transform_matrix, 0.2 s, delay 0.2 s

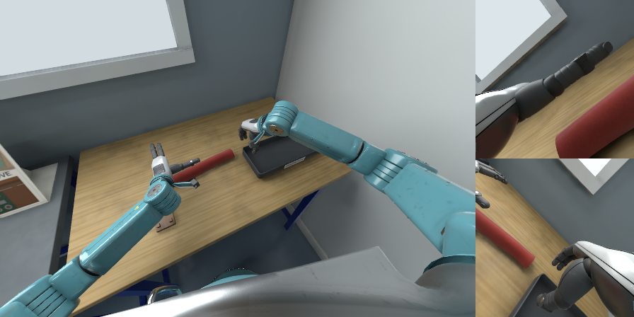R 543 -143 949, 5 2 -100, 95 32 6, 63, tips 15 8 124, 21 86 125, 4 86 125. L 531 167 886, 48 6 -88, -82 -33 -47, 96, tips 123 -15 39, 27 -143 97, 4 -154 102. Base. Head -12 52. Camera 125 -16 1409, 61 -12 -78, -20 -98 0
right matrix: -0.317 0.947 0.052 0.543 0.949 0.316 0.022 -0.143 0.004 0.056 -0.998 0.949; gripper: 0.063; thumb: 0.015 0.008 0.124; index: 0.021 0.086 0.125; middle: 0.004 0.086 0.125
left matrix: 0.316 -0.821 0.476 0.531 -0.943 -0.327 0.062 0.167 0.105 -0.468 -0.877 0.886; gripper: 0.096; thumb: 0.123 -0.015 0.039; index: 0.027 -0.143 0.097; middle: 0.004 -0.154 0.102
base: 0.000 0.000 0.000
head: -0.202 0.900

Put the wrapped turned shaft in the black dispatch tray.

right matrix: -0.400 0.914 0.062 0.540 0.916 0.400 0.023 -0.058 -0.004 0.066 -0.998 0.936; thumb: 0.015 0.007 0.124
left matrix: 0.321 -0.820 0.473 0.465 -0.942 -0.330 0.065 0.234 0.103 -0.467 -0.878 0.896; thumb: 0.123 -0.016 0.040; index: 0.026 -0.143 0.097; middle: 0.004 -0.153 0.102
